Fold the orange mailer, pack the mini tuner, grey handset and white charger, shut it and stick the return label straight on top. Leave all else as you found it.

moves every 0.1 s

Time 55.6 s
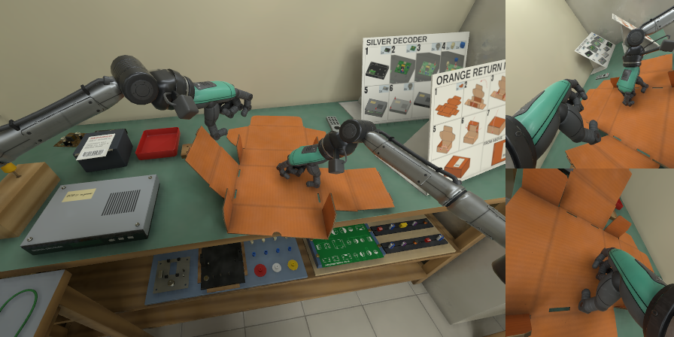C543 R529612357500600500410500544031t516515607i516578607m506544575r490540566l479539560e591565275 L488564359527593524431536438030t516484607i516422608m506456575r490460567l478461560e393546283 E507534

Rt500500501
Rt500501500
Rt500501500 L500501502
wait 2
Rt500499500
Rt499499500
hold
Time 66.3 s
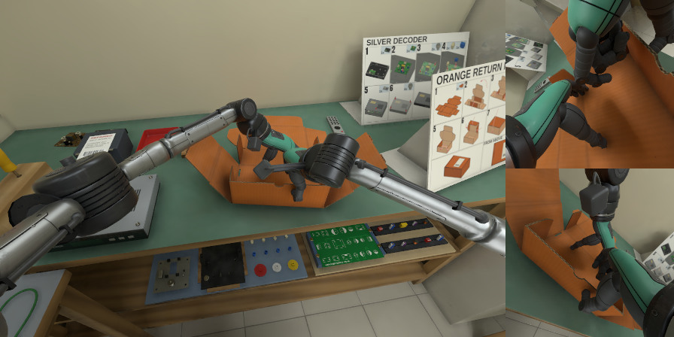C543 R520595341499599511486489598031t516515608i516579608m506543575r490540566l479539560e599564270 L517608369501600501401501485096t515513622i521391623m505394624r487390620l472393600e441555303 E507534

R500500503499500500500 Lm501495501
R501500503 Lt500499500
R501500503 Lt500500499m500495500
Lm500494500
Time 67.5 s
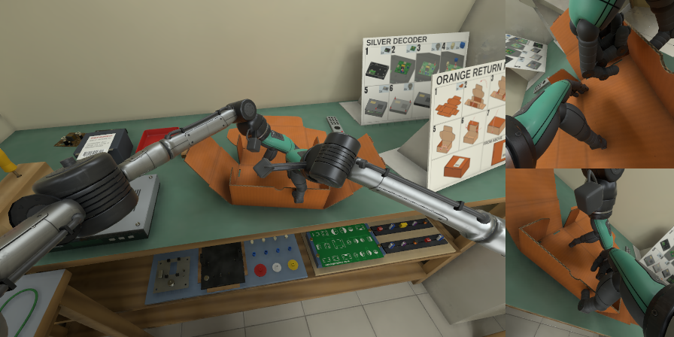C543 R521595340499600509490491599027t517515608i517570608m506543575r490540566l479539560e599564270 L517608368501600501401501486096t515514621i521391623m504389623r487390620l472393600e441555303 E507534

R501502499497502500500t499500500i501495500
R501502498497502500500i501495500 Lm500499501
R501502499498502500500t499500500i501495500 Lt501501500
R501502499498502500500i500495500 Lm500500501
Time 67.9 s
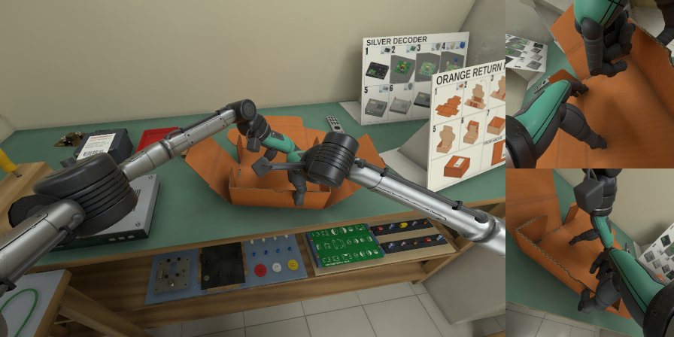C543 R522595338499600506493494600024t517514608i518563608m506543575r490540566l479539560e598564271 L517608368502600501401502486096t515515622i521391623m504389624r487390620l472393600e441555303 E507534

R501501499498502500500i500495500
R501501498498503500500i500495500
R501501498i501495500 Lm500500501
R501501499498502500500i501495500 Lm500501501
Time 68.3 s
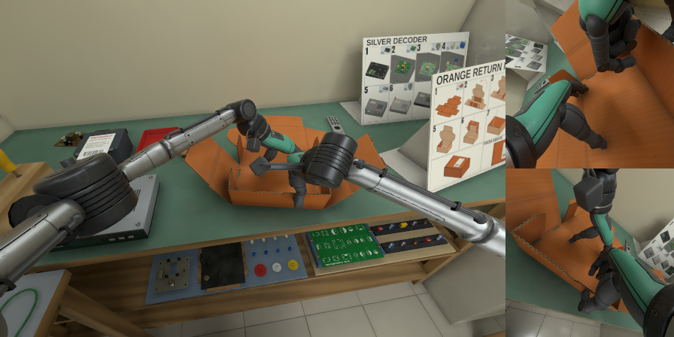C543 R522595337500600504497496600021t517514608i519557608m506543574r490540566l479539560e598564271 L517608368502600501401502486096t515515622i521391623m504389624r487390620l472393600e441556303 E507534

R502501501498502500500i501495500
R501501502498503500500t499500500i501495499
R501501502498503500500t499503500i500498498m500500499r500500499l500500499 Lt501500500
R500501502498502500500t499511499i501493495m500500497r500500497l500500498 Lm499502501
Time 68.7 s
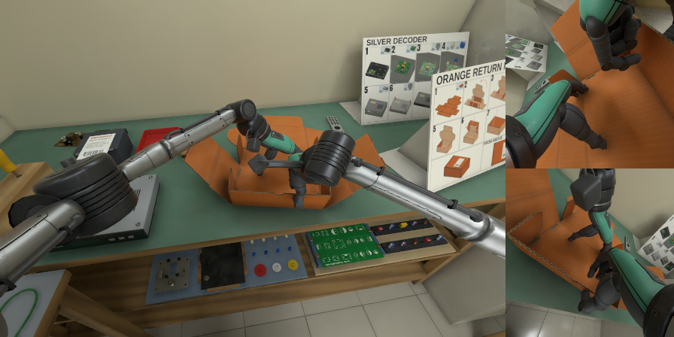C543 R522596336500600502501498600018t516515609i519552607m506543574r490540566l479539559e597565271 L517608368502600501401502486096t515515621i521391623m504389624r487390620l472393600e441556303 E507534

R500501502498502500500t500518496i502489491l501500497
R501502502498502500500t501520495i503487491m500500497r500500497
R501503502i502492495m500500497r500500497l501501497 Lt502499501
R500505502t503518491i502490496m500500497r500500497 L497507502498499502500m500503502
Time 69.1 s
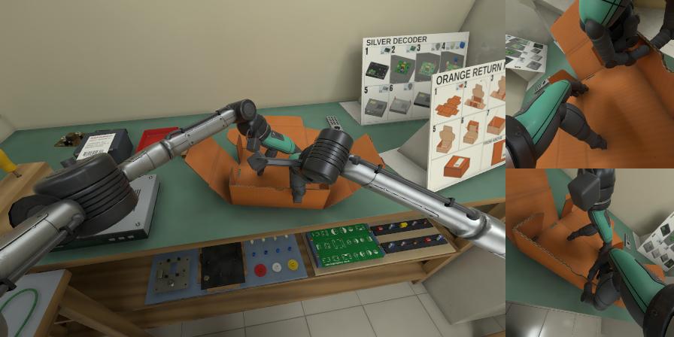C543 R522596336500600500503500600000t517529608i521544600m506543570r490540562l479540556e596565272 L517608368502600501401502486096t515515622i521391623m504390623r487390620l472393600e441556303 E507534

R500508502t502518490m500500497r500500497l500500498 L496493508498496502500
R500510503t502517489i502488495m500500497r500500497l500500498 L494477515497491501500
Rm500500497l500500498 L492461521496485500500m500502500
Rt502517487m500500497r500501497l500501498 L488458522493481499500t499501499m500499499
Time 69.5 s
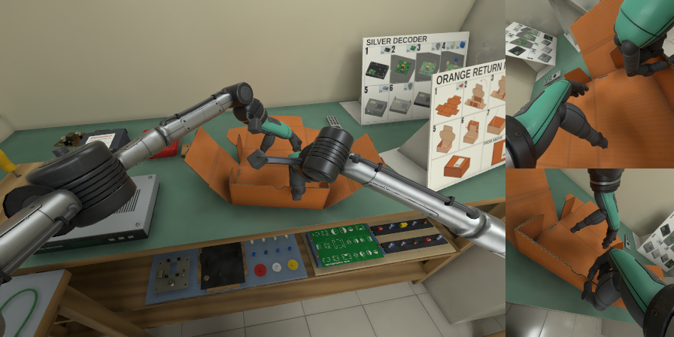C543 R522595337499600500502500600000t517531609i521545602m506544566r491540559l479540553e596565272 L515597374501600497404500472096t516514622i521391623m504392625r487390620l472393600e441551304 E507534

L484466518490478499500
Rt502517487m500501498l500501498 L481477513488476498500
Rm500501498r499501499 L480483510487475497500
L479484510486475497500e485490500
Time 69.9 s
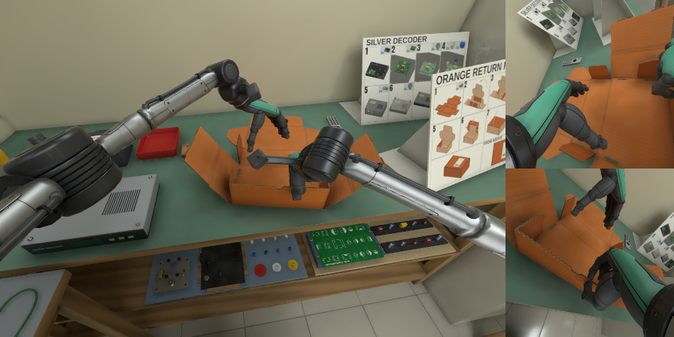C543 R522595337499600500502500600000t517531609i521545602m506544563r490541557l478541551e596565272 L507587378509598482419497442096t515515621i521391623m504391624r487390620l472393600e438546305 E507534

L479484510486475497500
Rr500502499l500501500 L480487510486475496500
L483493511487476494500
L486499513488476492500
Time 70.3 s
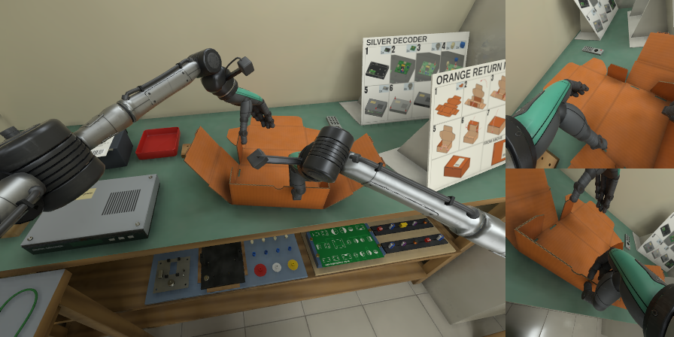C543 R522595337499600500502500600000t517531609i521545602m506545563r490543556l478542551e596565272 L500582381524592470443489419096t515515621i521391623m504391624r487390620l472393600e432543305 E507534

L489505515489475491500
L491508516490475490500
L492509516490475489500
L492510515490475489500
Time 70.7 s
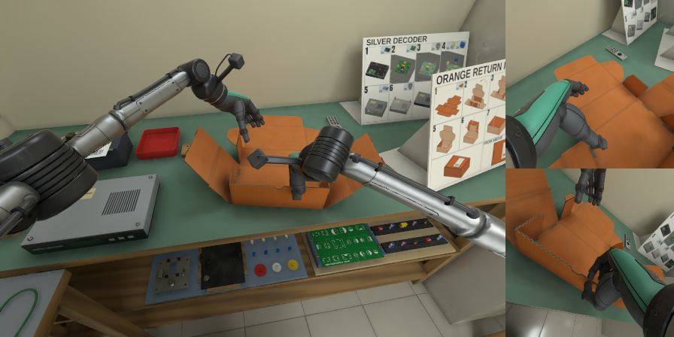C543 R522595337499600500502500600000t517531609i521545602m506545563r490543556l478542551e596565272 L497584386548582471472483406096t515515621i521391623m504391624r487390620l472393600e429547303 E507534

L491510515491475490500e489505496
L493509513492478491500e491503497
L496505509495487494500e495502498
hold
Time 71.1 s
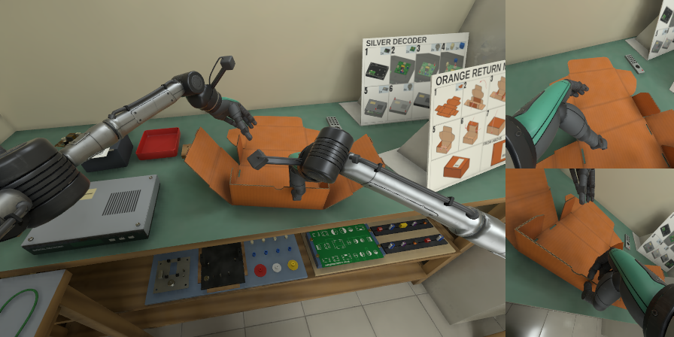C542 R522595337499600500502500600000t517531609i521545602m506545563r490543556l478542551e596565272 L496586391563574478494476403096t515515621i521391623m504391624r487390620l472393600e425549302 E507534

hold
hold
L498521497
R500511502 L497539492
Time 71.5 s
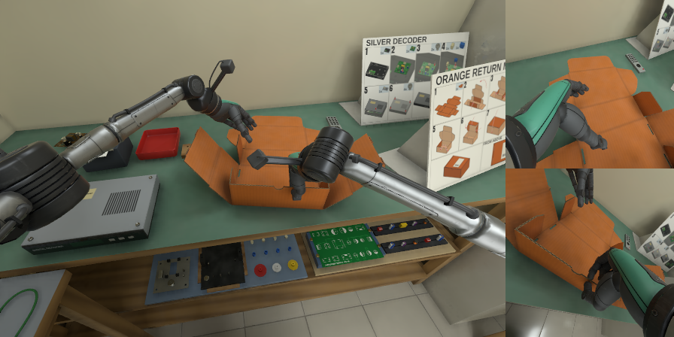C543 R522595337499600500502500600000t517531609i521545602m506545563r490543556l478542551e596565272 L496588390563574478493476403096t515515621i521391623m504391624r487390620l472393600e425550302 E507534

R500511503 L497539488
R501511504 L498520487
L499504486
L499496487
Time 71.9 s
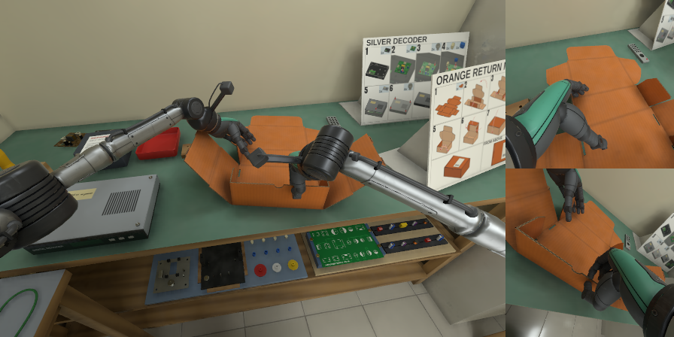C543 R522595338499600500502500600000t518532609i520546604m506545563r490543556l478542551e596565272 L495598383563574478493476403096t515515621i521391623m504391624r487390620l472393600e420555298 E507534

R500511501i503486490 L500488490
L501485490
R500511500 L501482487r500504502
L501482483r501505502e483490495
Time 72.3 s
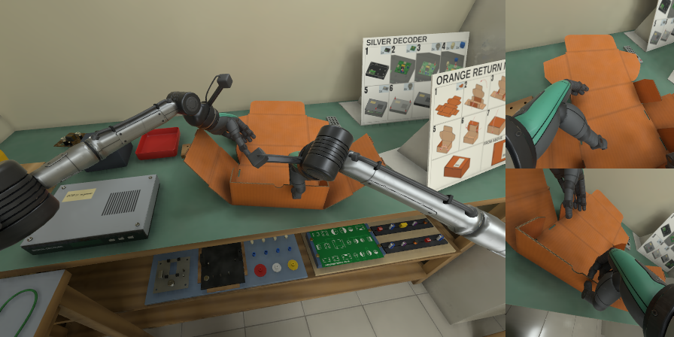C543 R522595338499600500502500600000t518532609i520546604m506545563r490543556l478542551e596565272 L495591378563574478493477403096t515515621i521391623m504391624r488385618l472393600e414554296 E507534

L501483478r500507503
L501486473r500509503
L501490469r499510504l500501501
L501496468r498510504
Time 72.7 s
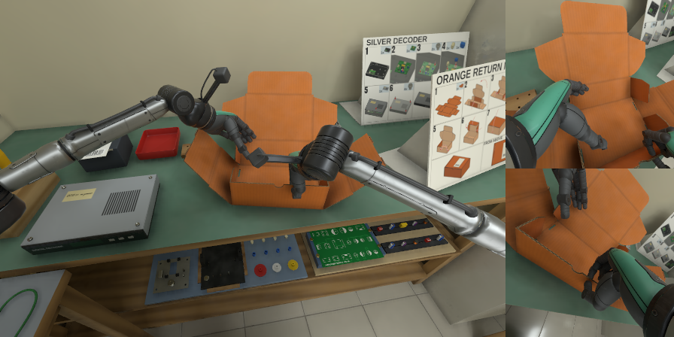C543 R522595338499600500503500600000t518532608i520546604m506545563r490543556l478542551e596565272 L495585368563574478493477403096t515515621i521391623m504391624r490389619l471391599e406550293 E507534

L501501469500499500500
L500506472501500500500
L500510475503500500500r496505502l502503502
L500512478505500499500
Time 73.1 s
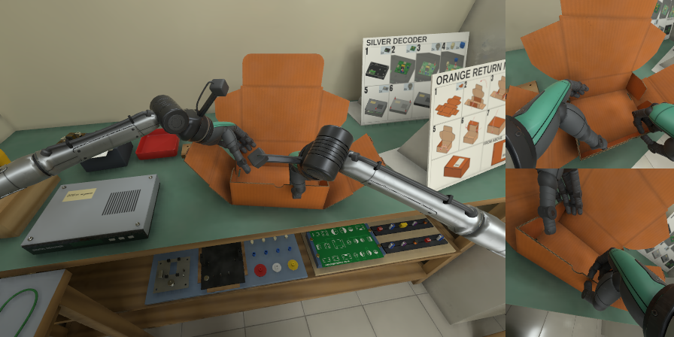C543 R522595338499600500503500600000t518532608i520546604m506545563r490543556l478542551e596565272 L495586357563576483493483402096t515515621i521391623m504391624r489394622l470392600e399551287 E507534

L500513481509499499500r496502501
L499513485512499499500r496501500l503503502
L500513489514500498500r496499499
L500513493515500498500r496498499
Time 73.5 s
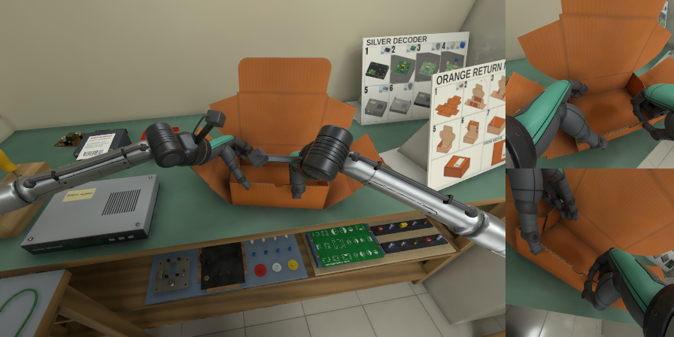C543 R522595338499600500503500600000t518532608i520546604m506545563r490543556l478542551e596565272 L495590351564577497493501400096t515515621i521391623m504391624r488395621l470392600e393553281 E507534

L500513495516500498500r496497499l504503501
L500513497515500498500e494511487
L501509498510500498500r496497499l505503501e497508492
hold
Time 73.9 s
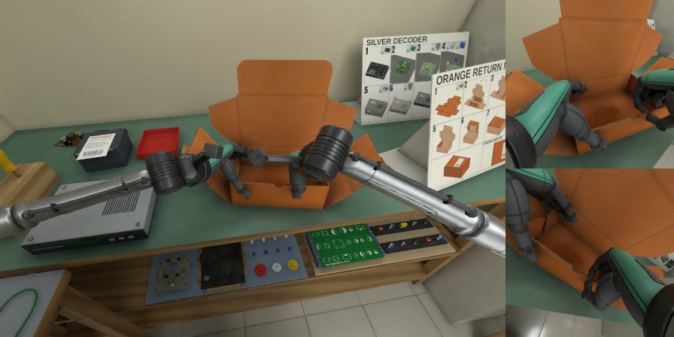C543 R522595338500600500503500600000t518532608i520546604m506545563r490543556l478542551e596565272 L495593350565575510493519402096t515515621i521391623m504391624r487392621l470392599e391557276 E507534

hold
L500502502r497498499l506504502
hold
R500510500t501509495i502492496 L500503501l507504502
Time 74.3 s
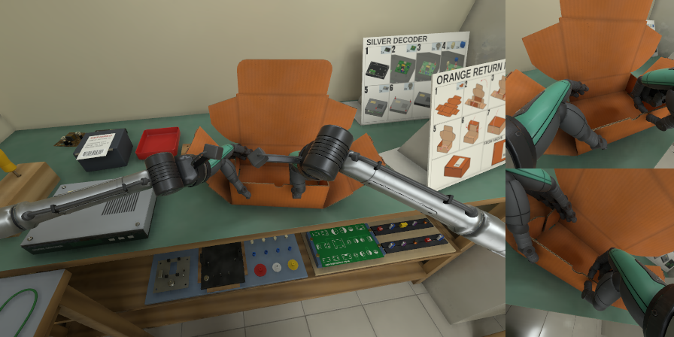C543 R522595338500600500503500600000t518532608i520546604m506545563r490543556l478542551e596565272 L495594350565575510493520402096t515515621i521391623m504391624r488391620l470391599e391557276 E507534

R500509500t500499500i500499500 L500504501
Ri500500501 L500505501l507505503
Rt500498500i500501500 Ll507506503
R500504501t500497500i500502500 Lr494499500l506507504
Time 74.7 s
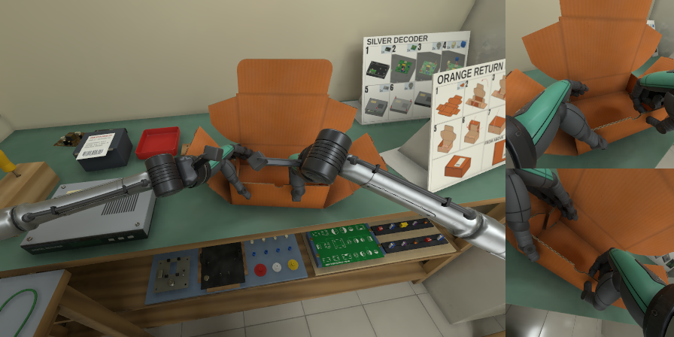C543 R522597337500600500502500600000t518531608i520547605m506545563r490543556l478542551e596565272 L495594350565575511493520402096t515515621i521391623m504391624r490390620l472391599e391557275 E507534

Rt500497500i500503501 L500503501l505505503
Rt499492500i498513502m500500503r500498504l501498502 Ll505506503
Rt498489499i497519502m500500506r500499503l500499503 Lr493498500l506506503
R500495500t498487502i497522502m500500507r500498507l501498505 Lt499499501r492498500
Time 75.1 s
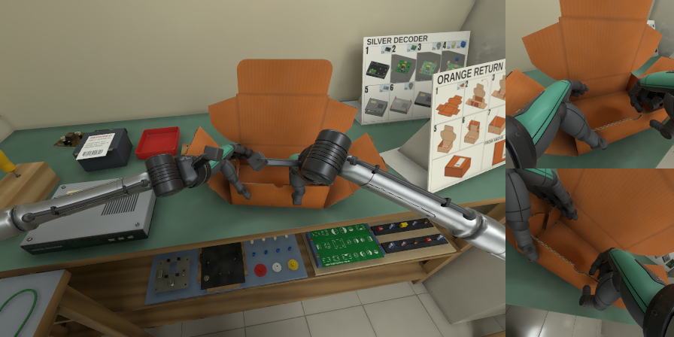C543 R522597337500600500503500600018t517520608i518563607m506544567r490542559l478541553e596565271 L495594350565575511493520402096t516516621i521391623m504391624r489390620l472392600e391557275 E507534

R501484499t497487507i497519501m500500506l500499504
R504472499501497500500t498493505m500499505r500500504e507487502
R509465499503492500500t500498500m500499504r500500502l500500502e514483498 Lr492499500l506506503
R517462500505486501500t501502496r500500502e523482490 Lt500496501r492500499
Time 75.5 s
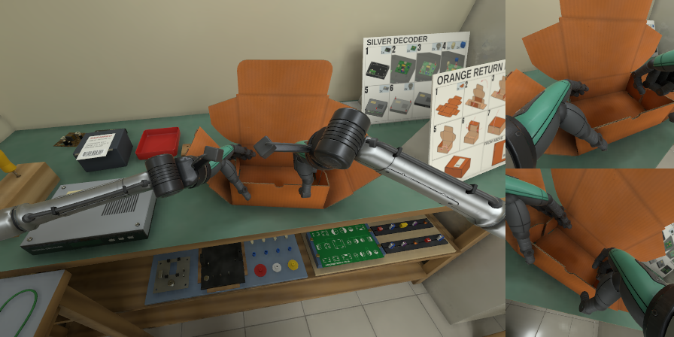C543 R525586337500600503495497600033t515512612i516578608m506543574r490541564l478540557e598561272 L495594350565575511493520402096t515517621i521391623m504391624r489390621l472392600e391557275 E507534

R524463500506480501500t501504495l500500502 Lr491500499
R531467502506477502500t500503496r500500502
R535472504506475502500l501500501
R538477506506475503500
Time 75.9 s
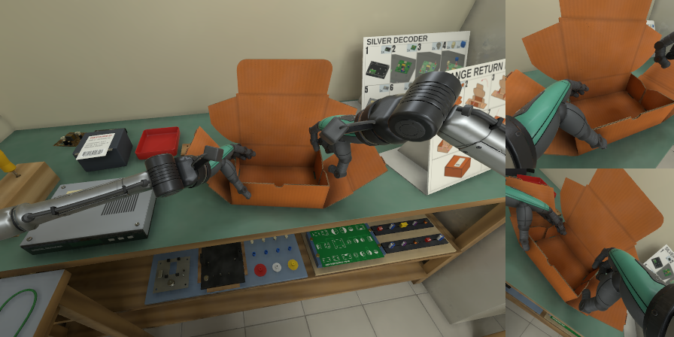C543 R537573338496599511464488592030t516516607i516578608m506543574r490541566l479540559e611554262 L495594350565575511493521402096t515514622i521391623m504391624r488391620l471392600e391557275 E507534

R538479507506475503500
R531484506504481502500 Lr491498499l507507503
R516492503502490501500r500499500 Lt500499500
L500504501l508508503
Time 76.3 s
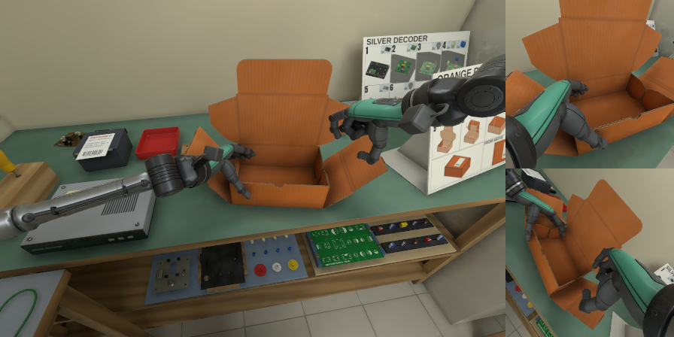C543 R547568340490599514445483582030t515516607i516578608m506543574r490540566l479540559e618550253 L495594350565575512493521402096t515515622i521391623m504391624r488391620l471392599e391557275 E507534

hold
R499500501500500500500 Ll509508503
hold
Lr491497499l509509504
Rt501497505i500504507m500500507r500500502l500499501 Lt499500500
Rt503490513i501514515m498508527r499500518l501497508 Ll510509504
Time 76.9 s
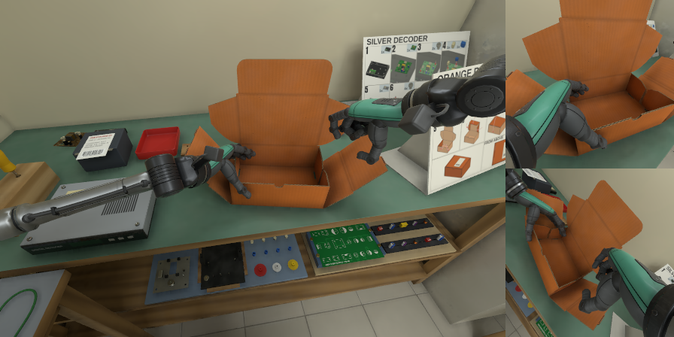C543 R547568340490598514445483582031t516515608i516579610m506543576r490540567l479539559e618550253 L495594350565575512493521402096t515514622i521391623m504391624r488391620l471392599e391557275 E507534

Rt501481516i504522516m498534546r498514542l500503531
Rt498477510i504521508m497556541r496550552l496530546 Lt499500500l511510504
Rt499483503i504511501m499549522r498564535l492558536
Rt499491499i502504499m501530505r500546512l492559511 Lt499500500l511510505
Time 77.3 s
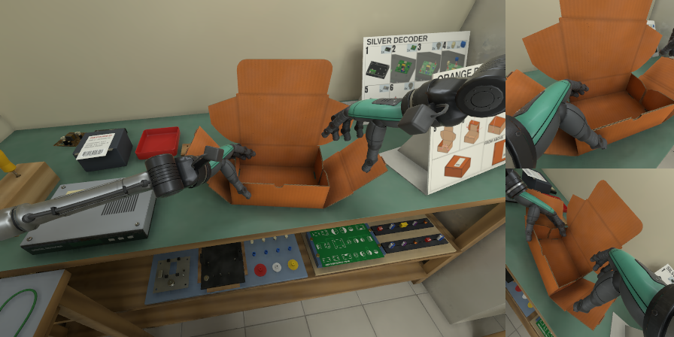C543 R547568340490598514445483582093t516491624i520604624m503593626r487582623l475566608e618550253 L495594350565575512493521402096t515515621i521391623m504391624r488391620l471392599e391557275 E507534

Rm501514500r501523499l497533497
Rt499499500r500509498l500513495 Ll511511505
Rl501505498
Rl500504498 Lr490497499
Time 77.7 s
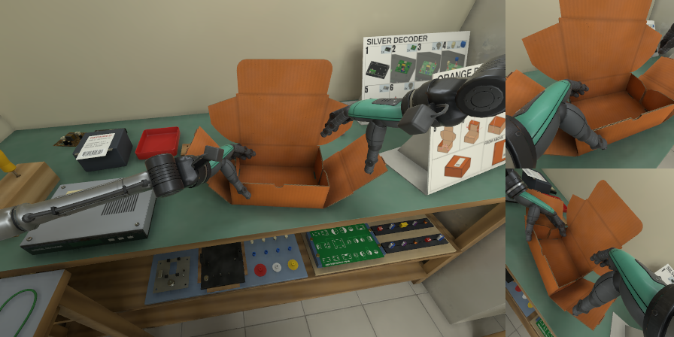C543 R547568340490598514445483582096t515488623i521606624m504606626r487606622l472602604e618550253 L495594350565575512493521402096t515515621i521391623m504391624r488391620l472393600e391557275 E507534

Rr500501500
R501501501t500501500i500497501m500499500r500498500l500499501 Ll510510504
R517502502501491502500t500506501i500489501m500493499r500492500l501493503 Ll509510504
R539504504503480506500t500511501i500484501m500488499r500487500l501492504 L500505500l509509504
R557505506505473508500t500514501m500488500r500488500l500494503 Lr490497498l508509504
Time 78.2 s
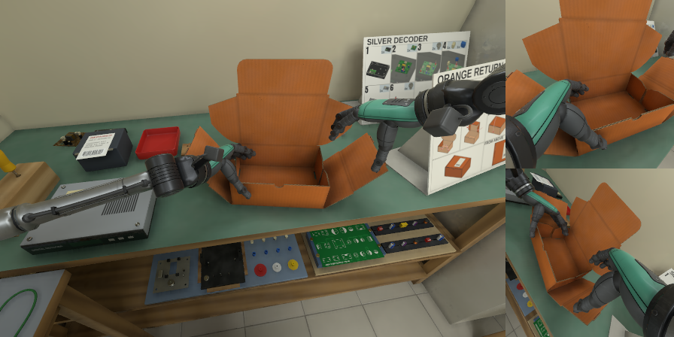C543 R553568340486598514436480574088t515494624i521595625m504600625r487599621l473597606e620550249 L495594350565575512493521402096t515515621i521391623m504391624r488390621l471393600e391557275 E507534

R561505507507471509500t500506500i500496500m500494500r500494500l500494503 L501506501l508508503
R560505508507470509500t500505500i500499500m500494500r500496500l500497501 Ll507507503
R558506508506469509500t500504500i500497500m500498500l500497501 L500505501l508509504
R550513507506472509500t500501500i500499500r500499500
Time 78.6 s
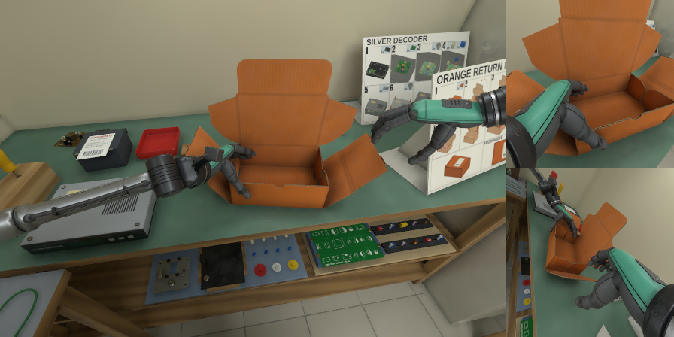C543 R574570343470594514417467545073t515502624i521590625m504591625r488591621l472592608e618553250 L495594350565575512493521403096t515515621i521391623m504391624r488390620l471392599e391558275 E507534

R538522506506477509500t500501500m500499500r500499500 Lr490498499
R515534505505485510500 Lt500499501l508510505
R492543504503493511500e485517511
R473536503503498514500e489522501 Ll508511505
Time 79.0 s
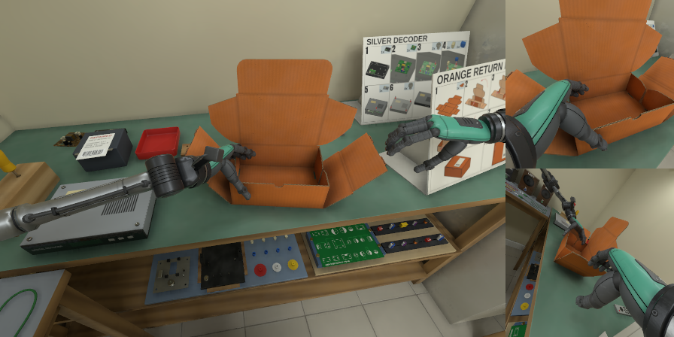C543 R584582345451586511416449518070t515504624i521589625m504590625r488590621l472591608e611558259 L495594350565575512493521402096t515517621i521391623m504391624r488390620l471392600e391558275 E507534

R464516504504499518500e490522497 Lt500497501l508510505
R457498504504500520500 Lt500496501l507510504
R452492505503500519500
R449490505503500514500 Ll507509504
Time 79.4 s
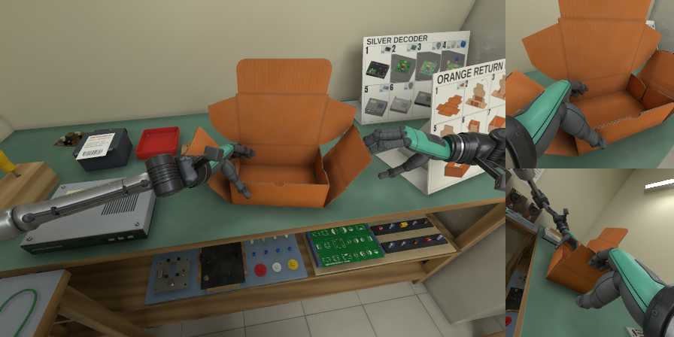C543 R567584346430570515432429515070t515504624i521589625m504589625r488590621l472591608e607567258 L495594350565575512493521403096t515514622i521391623m504391624r487390620l470392600e391557275 E507534

R446493505 Ll508510505
R448501505500500500500 Lr491499499
R452510504499499496500m500502501e491506504 Lr492501500
R459515504498500491500e495499506 Lr492503501l510510504
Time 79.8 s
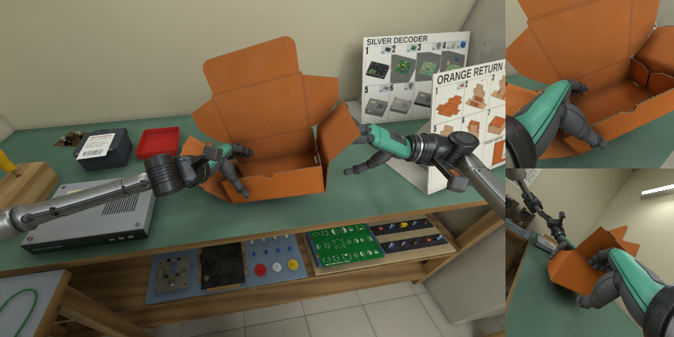C543 R548582348426566516436425513072t515504624i521596624m504588625r488590621l472591608e603572259 L494594351564575513494521402096t515514622i521391623m504391624r486385618l468394601e391557275 E507534

R461518504496500484500e498494509 Lt501499500r493506502
R467517504496500483500i501491502m500502500
R476515502497499487500i502493502
Rm500503499 Lr497512505l506499499
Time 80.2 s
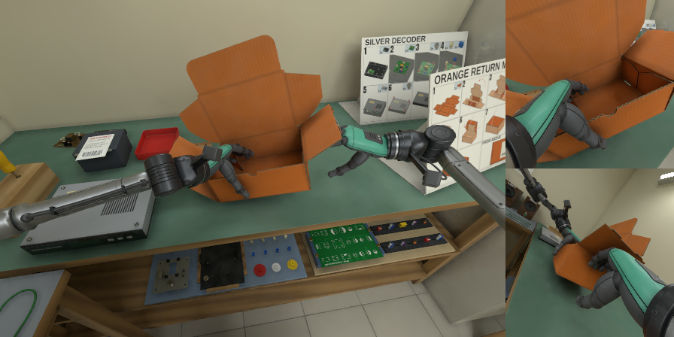C543 R539585349435575514427433516068t515504624i520586625m504589626r488590621l472591608e602571260 L494594351564576512494521402096t515514621i521391623m504391624r483380615l473405606e390557275 E507534

Ri502501501 Lr497513506l505497498
R492507501i502506501 Lr498515506l504495498
Ri502509500m500506500 Lr499516507l503493497
Ri502512500 Lr499518507l502493497
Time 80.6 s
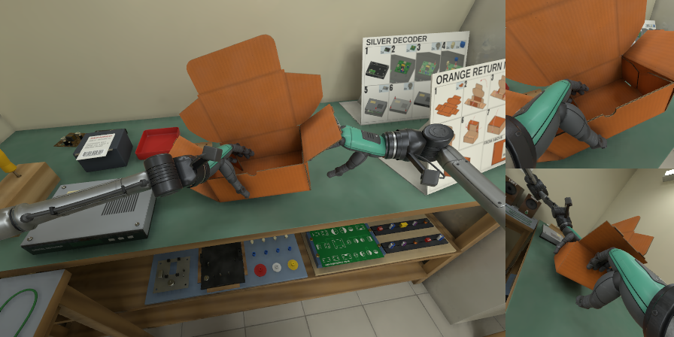C543 R539585349436576514426435516064t515504624i521579626m504587625r488590621l472591608e602571261 L494594351564575512494521403096t515514622i521391623m504391624r484383617l473404606e390557275 E507534

Ri502514500m500507500 Lt500501500r500520507l501492496
Ri502516499m500507500 Lr500520507l501491496
Ri502517499m499507500 L502507501497500499500r500519506l501490495
Ri501518499 Lr499517505l501489495
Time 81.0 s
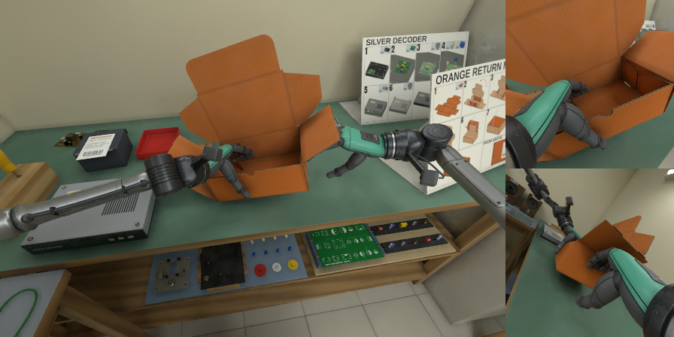C543 R538586348437576514425435516066t515504624i522582626m505589624r488590621l472591608e602571261 L494594351565575512494521403096t515515622i521391623m504391624r487390620l471402606e390557275 E507534

Ri501518498m499506501 Ll500488494
Ri500508498m500498501 Lr500496499l500494496
Ri499496500m500496500 Lr501491498l500498498
Ri498491501m501496500 Lr502487496l501501501
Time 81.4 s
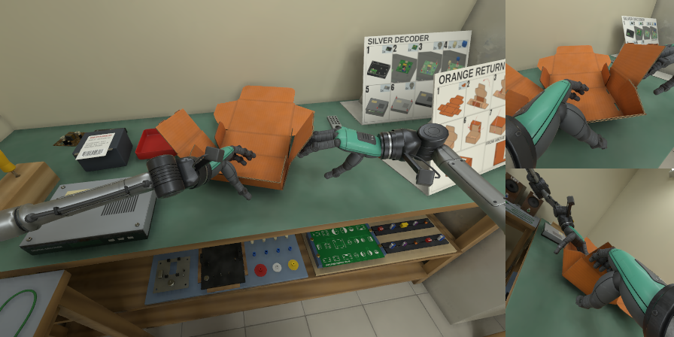C543 R537587348438578513424437516077t515504624i523600624m504593626r488590621l472591608e602570260 L495595350565575510494519402096t515515622i521391623m504391624r486401624l471391599e391558275 E507534

Ri499491501m500498500 L500499499
Ri499495501m500499500
hold
Lr500499500
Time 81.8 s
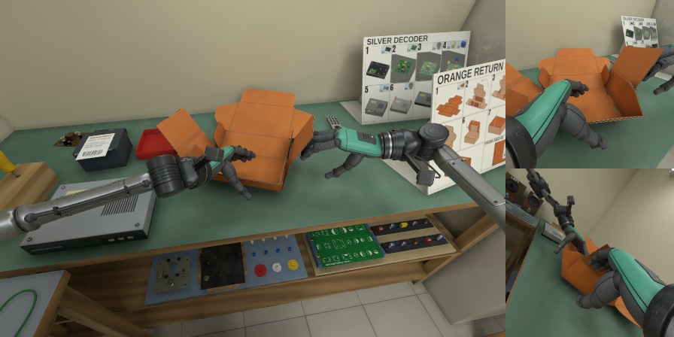C543 R537587348439578513424437516071t515504624i521590625m504589625r488590621l472591608e602570261 L495595350565575510494519402096t515515622i521391623m504391624r488391620l472392600e391558275 E507534

R502500499t500503500i500497500m500497500r500497500l500494501 L500498499
R512502496t500508500i500492500m500492500r500491500l500492501 L499489497
R523504492t500512500i500489500m500488500r500488500 L499478495
R529505487500501500500t499506500i500494500m500497500r500494500 L498468494
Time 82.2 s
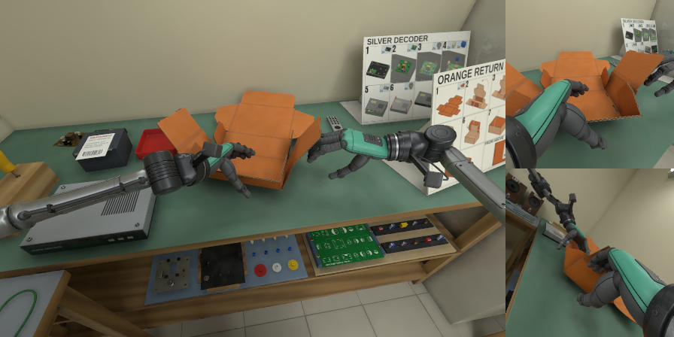C543 R542587347439578513424437516056t515511624i521583626m504581625r488582621l472584609e604570258 L495591349565575510494519402096t515515622i521391623m504391624r488390620l472393600e390556275 E507534

R529504482499504499500t500510500i500496500m500498500r500496500l500496500 L498463495500501501500
R525502473499509498500t501523496i500489499m500494499r500497500l500495500 L498466500501506503500
R521499464499514498500t500499500i500498500m500498500r500498500l500499500e534488445 L499473504501512506500
R510494460499517497500t500501500i500497500m500498500r500498500l500498500 L500483509501518509500
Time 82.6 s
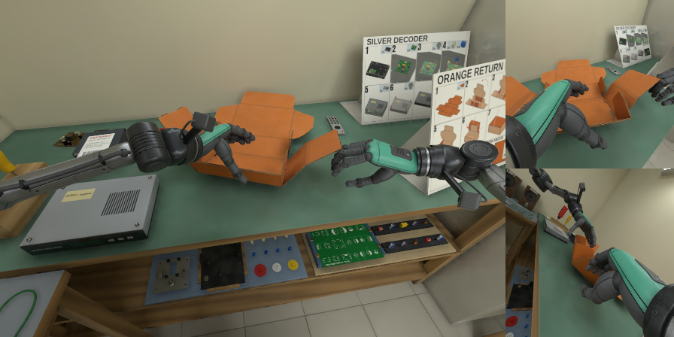C543 R552589337442579520425439526033t516527623i521574625m504576625r488577621l472580609e614568243 L494578349563578506486519403096t515515622i521391623m504391624r488390620l472393600e389549276 E507534

R500488461499520497500t499490501i500503500 L501488512501522510500
R490484463499522497500m500499500 L501492513501524511500
R485483467499522498500i500501500 L501493513501524511500
R487488478499514499500 L502492512501524512500
